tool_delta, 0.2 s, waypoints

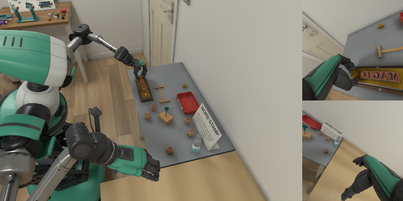R -54 541 242, 0 100 0, 100 0 10, 96, tips 15 -12 123, 21 106 124, 4 106 125, -13 107 122, -28 104 102. L -74 725 903, 0 100 -1, -71 -1 -70, 22, tips 17 -29 124, 23 -66 125, 5 -66 124, -10 -41 60, -21 -40 54. Camera 765, -1 72 69, 100 1 0

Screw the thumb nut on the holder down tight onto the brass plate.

R500500498500500500500 L500499497502500467499t500499500i500501500m500501500r500500500l500500500
